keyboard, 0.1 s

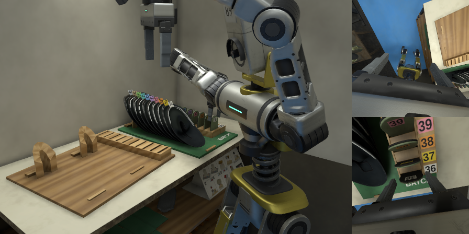R 208 511 1554, -9 99 7, 63 0 78, 77. L -44 96 737, 0 100 0, -36 0 93, 110. Base. Camera 628, 0 31 95, 100 -1 0

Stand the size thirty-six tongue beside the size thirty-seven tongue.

R> a9 r20 i2 j2
